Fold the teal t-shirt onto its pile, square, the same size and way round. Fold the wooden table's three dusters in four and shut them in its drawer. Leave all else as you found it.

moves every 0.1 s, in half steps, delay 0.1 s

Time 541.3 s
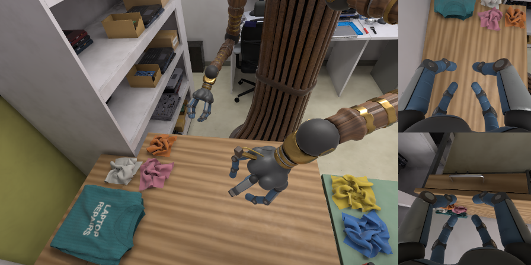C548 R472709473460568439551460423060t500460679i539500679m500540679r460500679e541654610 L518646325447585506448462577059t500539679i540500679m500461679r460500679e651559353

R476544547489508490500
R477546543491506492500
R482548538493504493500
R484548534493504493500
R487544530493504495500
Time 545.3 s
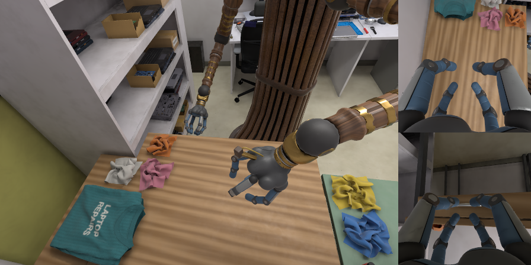C548 R464740470469555422551440438043t500469678i530500678m500531678r468500678e523653610 L518646325447585506448462577059t500539679i540500679m500461679r460500679e651559353

R497498491500498502500t500501500i499500500m501500500
R499498492500498502500t500508496i487500494m500488495r512500495
R499500492500498500500t500501500i499500500m500498500r503500500
R497500491500498500500t500504499i494500498m500494498r506500498
R498500489t500508497i489500495m500489495r510500495
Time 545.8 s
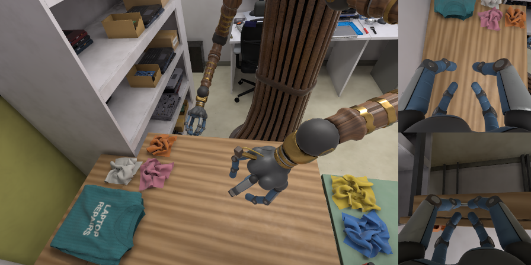C548 R463740467471554421553441439033t500473678i525500677m500525677r474500677e520653608 L518646325447585506448462577059t500539679i540500679m500461679r460500679e651559353

R498500489t500498501i504500502m500503502r497500502
R499500492
R499500492i510500504m500509504r492500504
R497502491
R497504493
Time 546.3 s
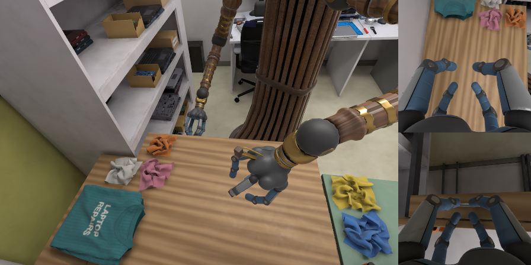C548 R463740464471554421553441440037t500472679i528500679m500528679r472500679e519654606 L518646325447585506448462577059t500539679i540500679m500461679r460500679e651559353

R499506494
R499506492
R499504492
R499504494
R499506494
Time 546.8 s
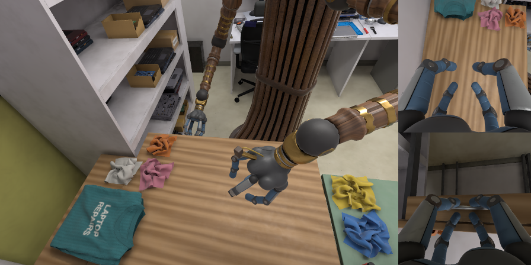C548 R462742461471554421553441440038t500471679i529500679m500529679r471500679e518655603 L518646325447585506448462577059t500539679i540500679m500461679r460500679e651559353

R499506494
R499506496
R499506496
R499506494
R501504496
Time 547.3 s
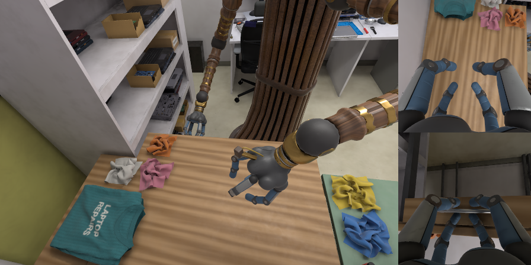C548 R462744459471554421553441440038t500471679i529500679m500529679r471500679e517656600 L518646325447585506448462577059t500539679i540500679m500461679r460500679e651559353

hold
hold
hold
hold
R500498502500498500500t500505500i495500500m500495500r505500500
hold
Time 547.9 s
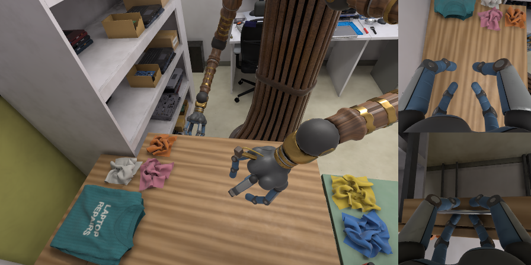C548 R462744459471554421553441440038t500472679i529500679m500528679r471500679e517657599 L518646325447585506448462577059t500539679i540500679m500461679r460500679e651559353

Rt500505500i495500500m500495500r505500500
Rt500505500i495500500m500495500r505500500
Rt500505500i495500500m500495500r505500500
Rt500505500i495500500m500494500r505500500
Rt500505500i495500500m500494500r506500500
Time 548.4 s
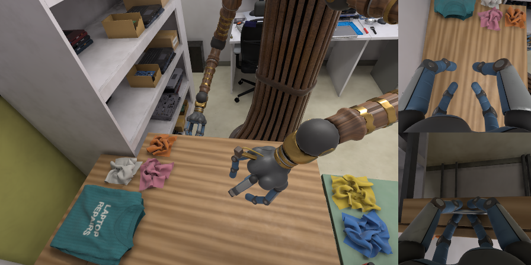C548 R462744459472554421554441440021t500480679i521500679m500521679r479500679e516656600 L518646325447585506448462577059t500539679i540500679m500461679r460500679e651559353

Rt500505500i495500500m500494500r506500500
Rt500505500i494500500m500494500r506500500
Ri494500499m500494499r506500499
R500498502t500500499i494500499m500493499r507500499
Rm500494499r507500499
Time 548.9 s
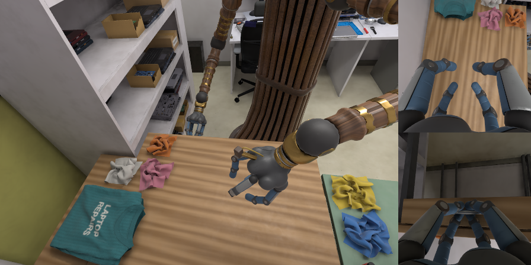C548 R461744459472554421554441440007t500486680i514500679m500512679r486500680e516656600 L518646325447585506448462577059t500539679i540500679m500461679r460500679e651559353

Ri499500499m500494499r502500499
Rt500511495i486501492m500486491r515500491
Rt500520489i474501482m500474481r527500481
Rt500526484i465501474m499466472r536500472
hold
Rm498469475
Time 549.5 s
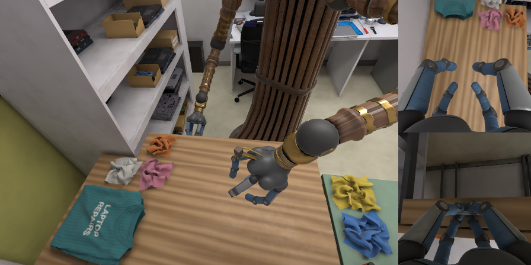C548 R461745458472555421554441440000t500489678i509500677m502507677r490500678e516657599 L518646325447585506448462577059t500539679i540500679m500461679r460500679e651559353

R503494509
R504494515500500498500t500497501i503500502m498503502r503500501
R505494521t500506497i491500495m498491495r511500494
R506496525t500516490i478500485m498477484r524500483
R505498529502502498500t500525483i466501473m498465472r537499470
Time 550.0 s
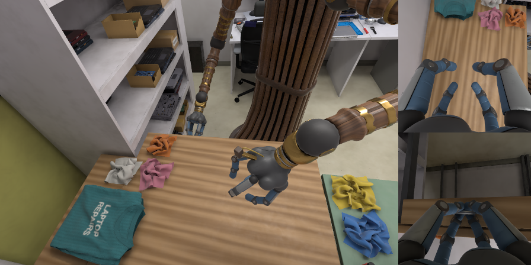C548 R462745460472555421553441440003t500487679i511499678m502509679r489501680e515656600 L518646325447585506448462577059t500539679i540500679m500461679r460500679e651558353

R507496534i467501474m498466473r535499472
R507494534502502498500
R507494534502502498500i468500476m497468475
R507494534502502498500
R508494536504502499500
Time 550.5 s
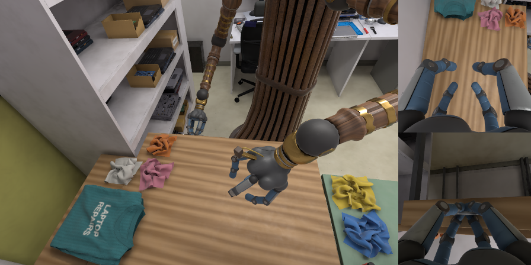C548 R463745467471557423552441437000t500489678i509499677m503507677r491500678e518654605 L518646325447585506448462577059t500539679i540500679m500461679r460500679e651558353

R508494536
R508494538502502498500
R508494538502502498500
R508494538502502498500
R508494538504502499500
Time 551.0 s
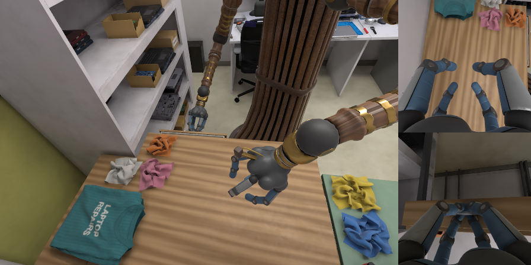C548 R464745474471559425550443435000t500489678i509499677m503507677r491500678e521652610 L518646325447585506448462577059t500539679i540500679m500461679r460500679e651558353

R510494538
R510494540502502498500
R510492538503502496500
R508492536505502497500
R508492536
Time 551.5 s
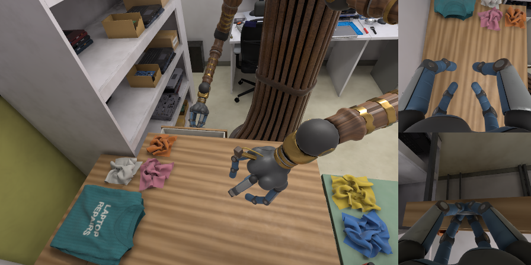C548 R466745483471562428548444432000t500489678i509499677m503507677r491500678e524649616 L518646325447585506448462577059t500539679i540500679m500461679r460500679e651559353

R510492538502502498500
R510492536502502498500
R509492534502502498500
R509492534502502498500
R509492532502502498500
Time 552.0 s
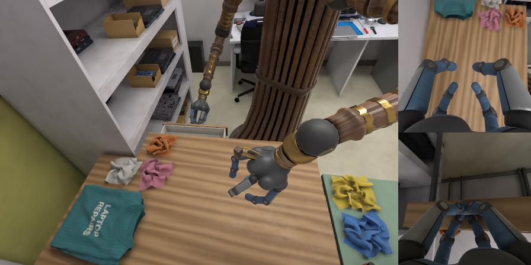C548 R467745490470565430547446430000t500489678i509499677m503506677r491500678e526645621 L518646325447585506448462577059t500539679i540500679m500461679r460500679e651559353

R509492530502502498500
R509492530502502498500
R508492528502502498500
R508492524502500498500
R507492517
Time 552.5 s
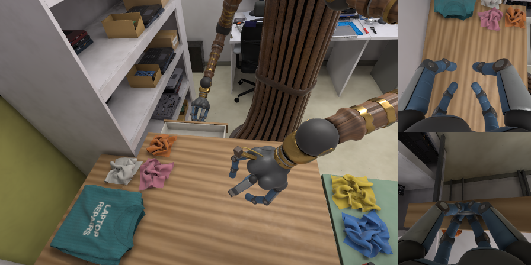C548 R468745496470566432546447429000t500489678i509499677m503506677r491501678e528643624 L518646325447585506448462577059t500539679i540500679m500461679r460500679e651559353

hold
hold
hold
R506492511
R507492517500502498500
R507492519
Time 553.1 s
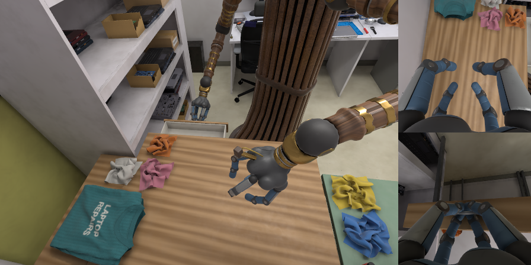C548 R469745498470567432546447429000t500489678i509499677m503506677r491500678e527642625 L518646325447585506448462577059t500539679i540500679m500461679r460500679e651559353

R507492519
R507492517
R507492517
R507492517502502498500
R509492520
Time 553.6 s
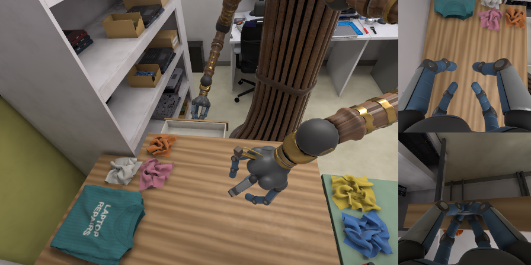C548 R469745501470567432545447428000t500489678i509499677m503506677r491501678e528640627 L518646325447585506448462577059t500539679i540500679m500461679r460500679e651559353

R509492520
R509492520
R509492518
R509492518
R509492518
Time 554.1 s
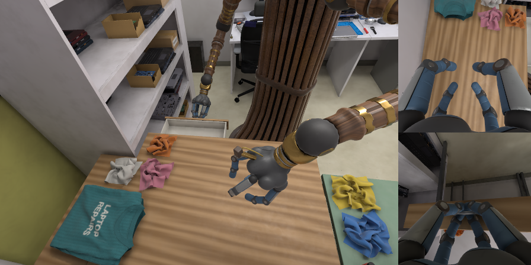C548 R470745504470568433545448427000t500489678i509498677m503506677r491500678e529638629 L518646325447585506448462577059t500539679i540500679m500461679r460500679e651559353

R509492518
R509492518500502498500
R509490518
R509490520
R509492518
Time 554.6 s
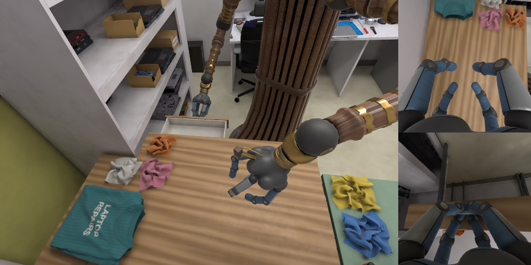C548 R470745507470568433544448427000t500488678i509498677m503506677r491500678e529637631 L518646325447585506448462577059t500539679i540500679m500461679r460500679e651559353

R509490518502502500500i468502475
R509490518
R509490518500502498500
R509490518
R509490518
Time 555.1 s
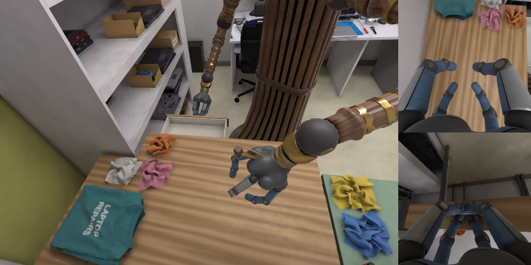C548 R471745510470569434544448426000t500488678i509498677m503506677r491500678e530635632 L518646325447585506448462577059t500539679i540500679m500461679r460500679e651559353

R509490518
R509490518
R509490520
R511490520502502498500
R511490518
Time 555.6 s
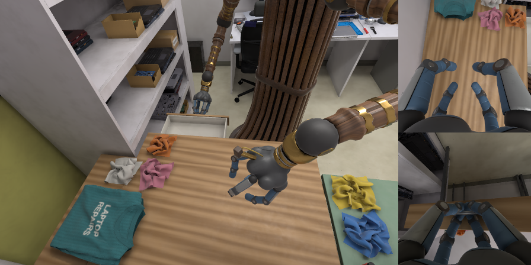C548 R472745513470569434544449426000t500488678i509498677m503506677r491500678e530633634 L518646325447585506448462577059t500539679i540500679m500461679r460500679e651559353

R510490516
R509490518
R511490518
R511490518500502498500
R511490518
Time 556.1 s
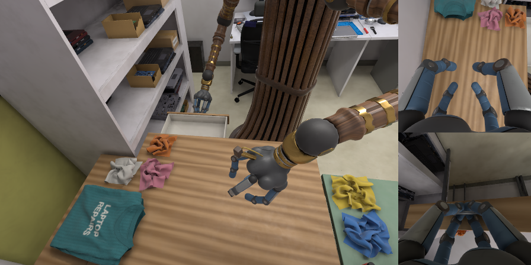C548 R472745516470570435543449426000t500488678i509498677m503506677r491500678e531632636 L518646325447585506448462577059t500539679i540500679m500461679r460500679e651559353

R511490518
R511490518
R512490516
R512490516500502498500
R511490518
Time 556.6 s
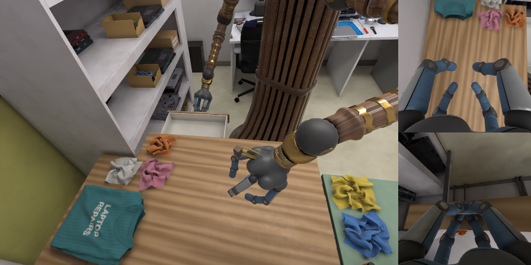C548 R473745519470570435543449425000t500488678i509498677m503506677r491500678e531630637 L518646325447585506448463577059t500539679i540500679m500461679r460500679e651559353

R511490518
R511488518502502498500
R511488518
R512490516
R512490516
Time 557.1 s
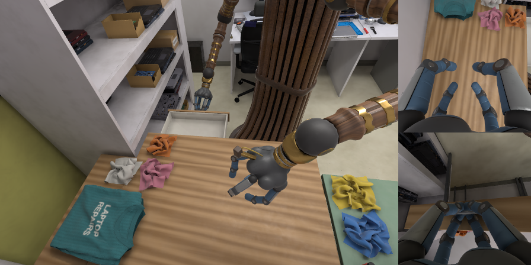C548 R474745523470571436542450425000t500488678i509498677m503506677r491500678e532628639 L518646325447585506448463577059t500539679i540500679m500461679r460500679e651559353

R512488516
R512488516
R512488516
R511488518500502498500
R511488518
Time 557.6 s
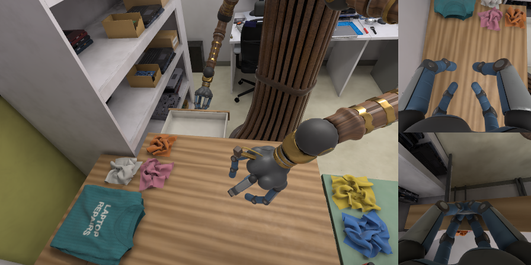C548 R474745526470571436542450424000t500488678i509497678m503506677r491500678e532627640 L518646325447585506448463577059t500539679i540500679m500461679r460500679e651559353

R512488516
R512488516500502500500
R511488518
R511488518502502498500
R512488516
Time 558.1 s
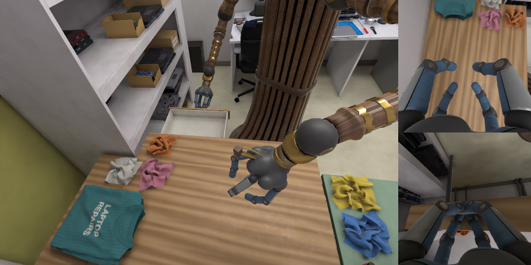C548 R475745529470571437542450424000t500488678i509497678m503506677r491500678e533625641 L518646325447585506448463577059t500539679i540500679m500461679r460500679e651559353

R512488516
R514488516
R513488518
R513488518
R513488518
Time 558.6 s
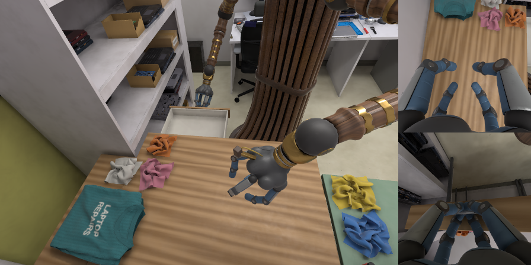C548 R475745532470572437541451423000t500488678i509497678m503506677r491500678e533623643 L518646325447585506448463577059t500539679i540500679m500461679r460500679e651559353

R512488516500502498500
R512488516
R514488516
R514488516502502500500
R514488516r534500474
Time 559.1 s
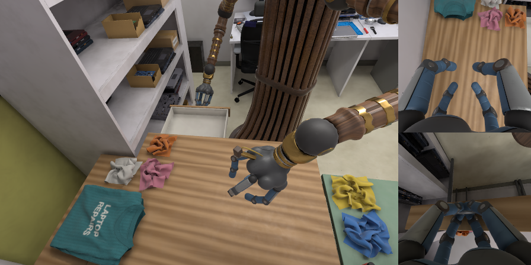C548 R476745534470572438541451423000t500488678i509497678m503506677r491500678e533621644 L518646325447585506448463577059t500539679i540500679m500461679r460500679e651559353

R502498500498500500500
hold
hold
hold
hold
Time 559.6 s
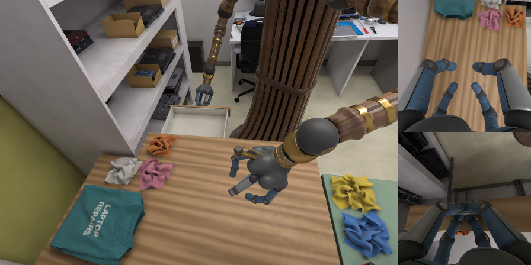C548 R476745534470572437541450424000t500488678i510497678m502507677r491500678e533622644 L518646325447585506448462577059t500539679i540500679m500461679r460500679e651559353

hold
R502500500
hold
R502498502
hold
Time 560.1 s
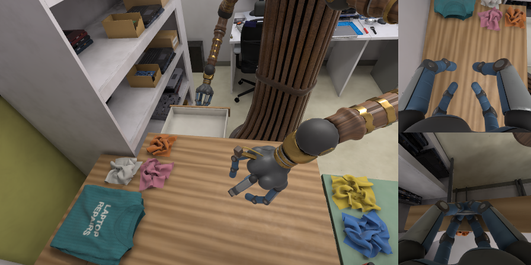C548 R476745534470572437541450423000t500488678i510497678m502507677r491500678e533622643 L518646325447585506448462577059t500539679i540500679m500461679r460500679e651559353

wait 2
Rt500523484i467503475r533500474
Ri468502475m497469475r532499474
Rt500517488i477502482m496480483r522499482
Rt500504496i494501495m496497496r505499495
Rt500494500i507500501m496510501r492498501
R500498502t500488501i513499502m496515502r487498502
Rt500485501i517500502m497518502r483498502
Rt500483501i518501501m499519502r481500501
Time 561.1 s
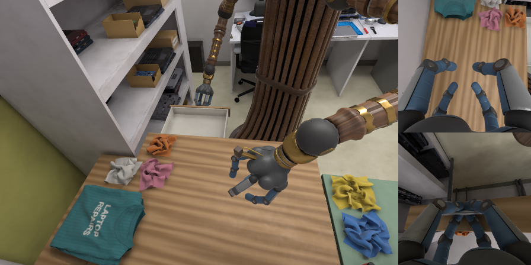C548 R476745534470572437541450423014t500482678i515497678m499515677r485498678e533622643 L518646325447585506448462577059t500539679i540500679m500461679r460500679e651559353

Rt500490500m500518502
Ri507501500m501518503r493501500
Ri503501500m501517504
R503498492t500501500i501501500m501518505r500501500
Ri500501500m500518506
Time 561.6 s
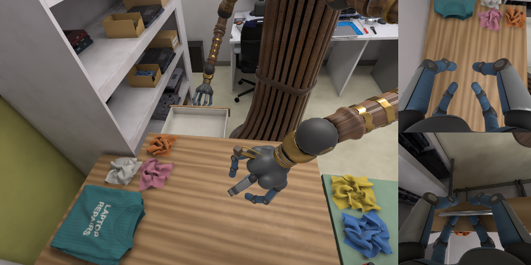C548 R476745535470572437541450423040t500466678i533498679m500526675r467499679e532621644 L518646326447585506448463577059t500539679i540500679m500461679r460500679e651559353

Rm500517506
Ri499501500r501501500
Rm500515505
hold
Rm500515504
R503496492
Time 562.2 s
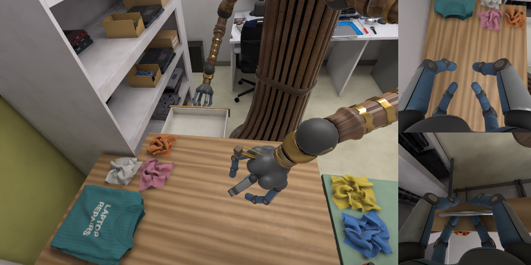C548 R476746535470572437541450424045t500467679i532500679m501532679r467500679e532621644 L518646325447585506448463577059t500539679i540500679m500461679r460500679e651559353

R506488499m499514504
R509480506
R510476512
R510476516m497506502
R509478518m498502500
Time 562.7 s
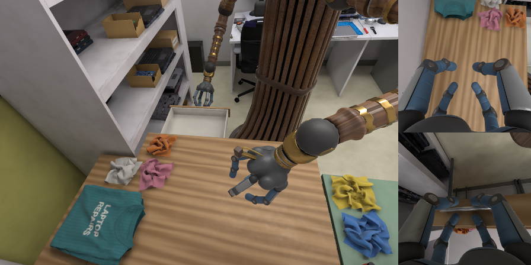C548 R477742537470572437541450423056t500467679i532500679m501543682r467500679e534618646 L518646325447585506448462577059t500539679i540500679m500461679r460500679e651559353

R509478520m500493498
R507480517m501490497
R506484515m501490497
R505492509
hold
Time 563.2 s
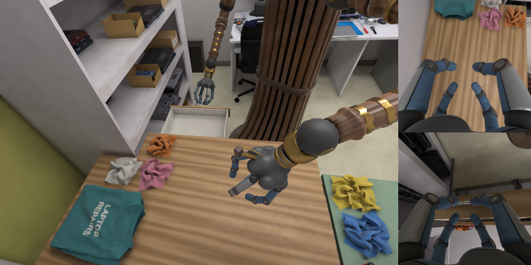C548 R479737541470572437541450423048t500467679i532500679m500534679r467500679e536613650 L518646325447585506448462577059t500539679i540500679m500461679r460500679e651559353

hold
hold
R500482500502502498500t500498500i502500500m500502500r498500500e522500502
R501466496505504497500e544498503
R505456495503504494500e550498502
R504446490503506492500
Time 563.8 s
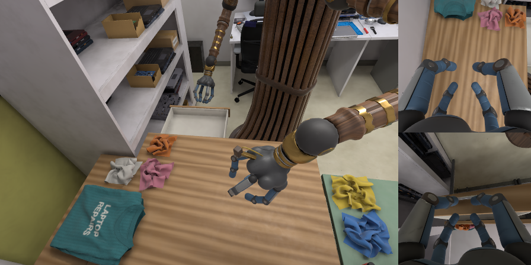C548 R479732541470574439538451422049t500466679i534500679m500534679r466500679e541612650 L518646325447585506448462577059t500539679i540500679m500461679r460500679e651559353

R502436486505508493500
R501432482507510493500e562510490
R500432478508510491500e562520482
R500432474506510491500
R499434471506510491500
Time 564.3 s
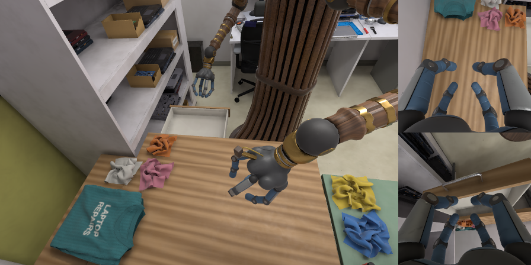C548 R480714536471579446528453416050t500465679i534500679m500534679r466500679e558613648 L518646325447585506448462577059t500539679i540500679m500461679r460500679e651559353

R499444469508510489500
R498452465508512489500
R498462459508516489500
R499472455506518489500
R498476447506520489500
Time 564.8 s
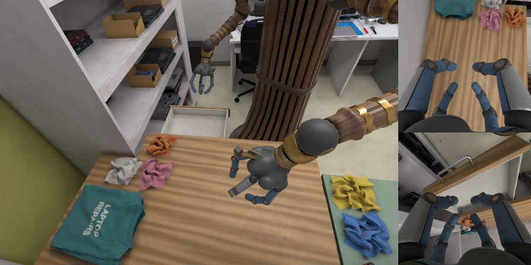C548 R480700526473586456512457410050t500465679i534500679m500534679r466500679e562624640 L518646325447585506448462577059t500539679i540500679m500461679r460500679e651559353

R496476439506522489500
R495478430506522487500
R494480422506522487500
R493482416506522489500
R493484416506520489500
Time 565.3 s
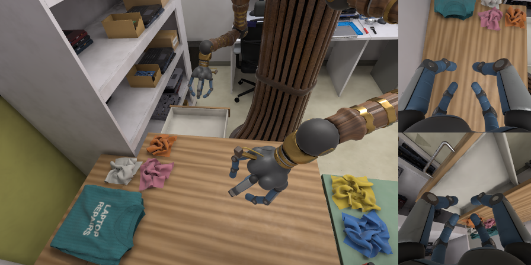C548 R478695507476591466488462408050t500465679i534500679m500534679r466500679e555647619 L518646325447585506448462577059t500539679i540500679m500461679r460500679e651559353

R491484416506520489500
R492484414506520489500
R490486411506522489500e449552362
R486488409506522489500e440540367
R484490408506520489500e449528364
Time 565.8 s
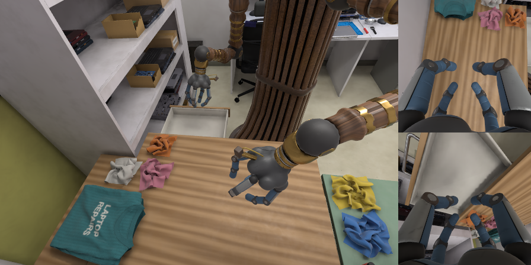C548 R475691483480595476465470411050t500465679i534500679m500534679r466500679e543666584 L518646325447585506448462577059t500539679i540500679m500461679r460500679e651559353

R484492410506520489500e468518359
R484492412506522489500e491510353
R483494418506522489500
R482496422506520491500
R478498424505520493500e522482362
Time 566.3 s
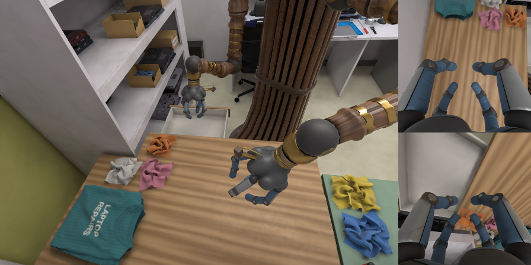C548 R470690458488598485445481419050t500465679i534500679m500534679r466500679e536670545 L518646325447585506448462577059t500539679i540500679m500461679r460500679e651558353

R474498423503520494500e519474369
R472500425503518496500
R469504428505516497500
R469506428505516497500
R467506430502516498500
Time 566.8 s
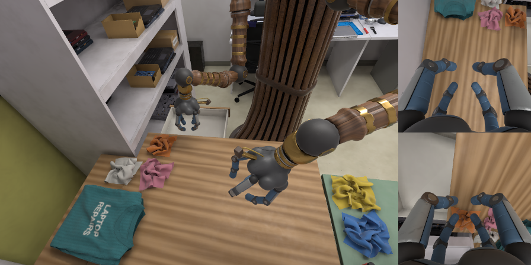C548 R463690437493599491430489429050t500465679i534500679m500534679r466500679e539663510 L518646325447585506448462577059t500539679i540500679m500461679r460500679e651558353

R466508432502516498500
R466510436502516498500
R465512438502516498500
R465514440502514500500e476452433
R466514444502514500500
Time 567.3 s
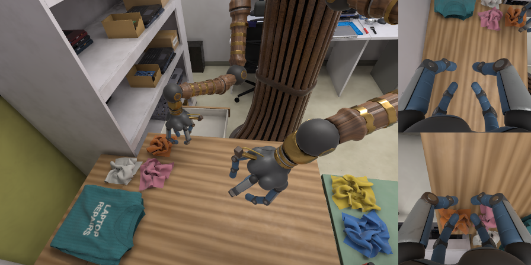C548 R455693417497600496420495441050t500465679i534500679m500534679r466500679e534651488 L518646325447585506448462577059t500539679i540500679m500461679r460500679e651558353

R468514448502514498500
R465514452500512498500
R465514454500512500500
R468516458500512500500
R470514463500510500500
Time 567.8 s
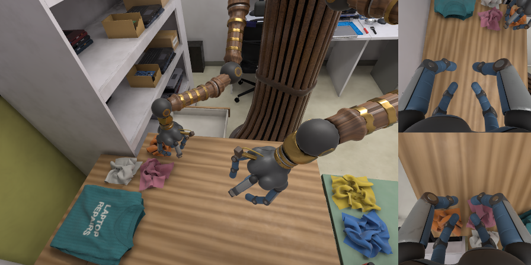C548 R447698402500600500413500451050t500465679i534500679m500534679r466500679e525638474 L518646325447585506448462577059t500539679i540500679m500461679r460500679e651558353

R479510478500506500500
R490504496
hold
R497498506
hold
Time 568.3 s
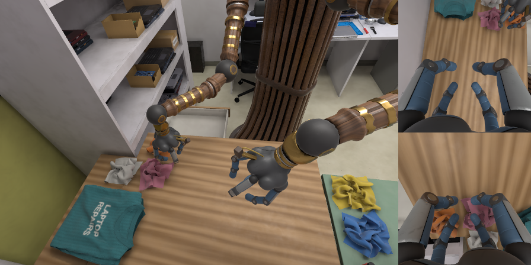C548 R443699398500600501411501454050t500465679i534500679m500534679r466500679e519632470 L518646325447585506448462577059t500539679i540500679m500461679r460500679e651558353

hold
hold
R497500508
hold
hold
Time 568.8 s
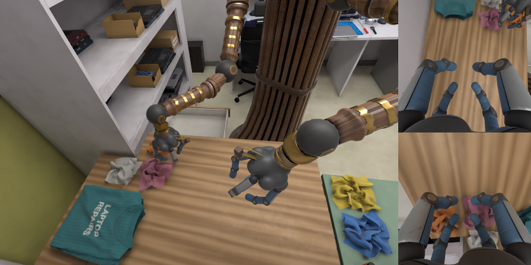C548 R443700398500600500411500454050t500465679i534500679m500534679r466500679e519632470 L518646325447585506448462577059t500539679i540500679m500461679r460500679e651558353

hold
R495498503495496505500t500501500i499500500m500499500r501500500
R491498503490490513500t500506500i495500500m500495500r505500500
R489500504485488516500t500510500
R487502504485486518500t500505500i495500500m500495500r505500500
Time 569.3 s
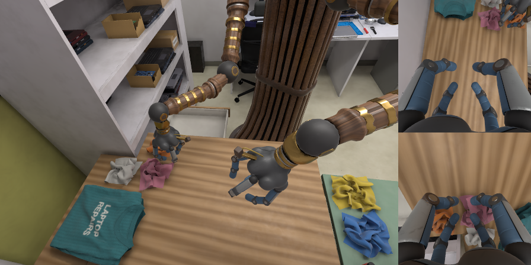C548 R441700398494600495414492450044t500469679i532500679m500532679r468500679e521635472 L518646325447585506448462577059t500539679i540500679m500461679r460500679e651558353

R485504506485484520500t500504500i495500500m500495500r506500500
R487506504483484519500t500502500i495500500m500495500
R489510504480484521500t500506497i492500496m500491496r509500496
R489512504480482521500t500501500i498500500m500498500r502500500
R491514505480482521500e522540550
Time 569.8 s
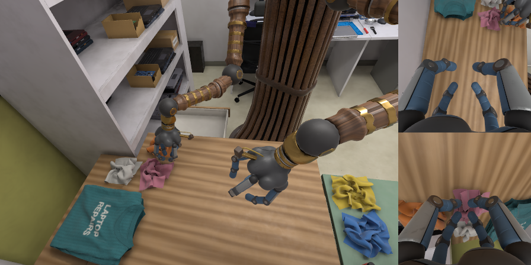C548 R437702398477595478426468441027t500477677i523500677m500523677r477500677e528647483 L518646325447585506448462577059t500539679i540500679m500461679r460500679e651558353

R491514505480482523500e520538554
R495518505480482521500e515538559
R497520508481484519500e511534558
R499522506483486519500
R499524506485488516500
